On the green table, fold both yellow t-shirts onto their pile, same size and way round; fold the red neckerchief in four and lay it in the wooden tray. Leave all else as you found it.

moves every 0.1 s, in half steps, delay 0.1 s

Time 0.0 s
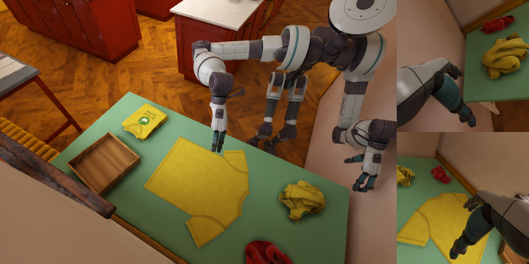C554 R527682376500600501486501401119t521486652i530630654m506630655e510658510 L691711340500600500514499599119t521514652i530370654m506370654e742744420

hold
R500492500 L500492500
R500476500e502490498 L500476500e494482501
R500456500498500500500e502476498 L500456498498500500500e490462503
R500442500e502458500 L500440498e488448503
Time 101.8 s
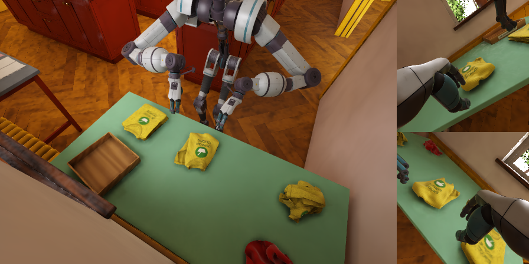C554 R474705442500600500484500401041t521527653i530589654m506589654e396683543 L541718420485596476551529581044t522474653i530410655m506410654e675680481

L517476414509514493500
L517480414509514493500
L517484414510514495500
L518488412509516493500
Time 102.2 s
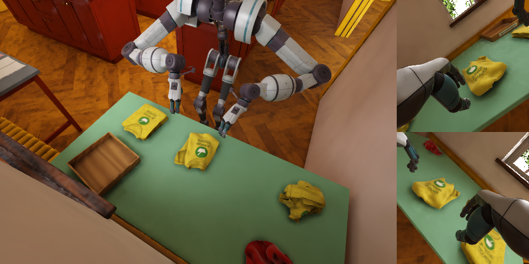C554 R474705442500600500484500401041t521527653i530589654m506589654e396683543 L544714403488598483560520577044t522474653i530410655m506410654e675667470

L518492412509518493500
L518492412507520491500
L519496414507522491500
L519494414507524491500
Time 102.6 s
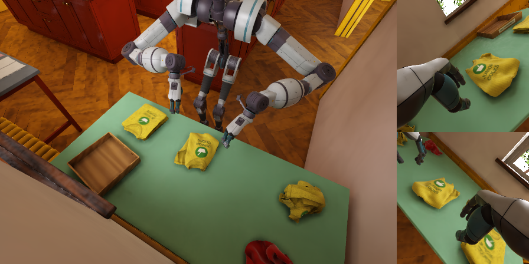C554 R474705442500600500484500401041t521527653i530589654m506589654e396683543 L548713386492599491571512570044t522474653i530410655m506410654e672663462

L518496412507524493500
L518496412507522491500
L519498416507522491500
L514498431505518493500
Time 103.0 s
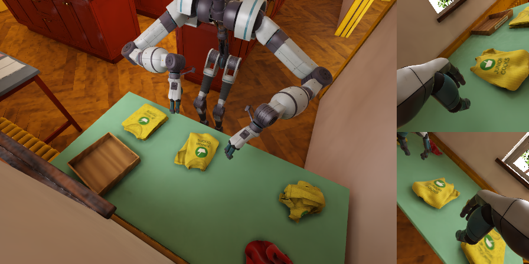C554 R474705442500600500484500401041t521527653i530589654m506589654e396683543 L552712369497600497582504558044t522474653i530410655m506410654e663666454

L510498449504514496500
L506498473
L503498490500502498500
hold
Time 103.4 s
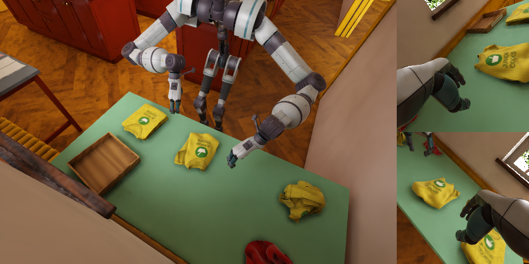C554 R474705442500600500484500401041t521527653i530589654m506589654e396683543 L554712360499600500586501551044t522474653i530410655m506410654e657668450

hold
hold
R505502490t500498500i500502500m500502500 L491502513t500501500i500499500m500499500
R512504479500498500500 L482502528500498500500
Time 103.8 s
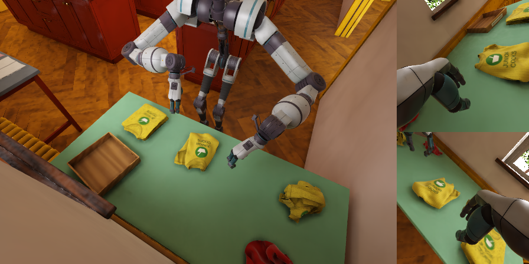C554 R474705442500600500484500401041t521527653i530589654m506589654e396683542 L554712360500600500586500551044t522474653i530410655m506410654e658668450

R521508464500496500500 L472502547500496500500
R524512456500496500500 L467502557500496498500
R528516453500496500500 L463504563500496500500
R530518453500496500500 L465506561500496500500
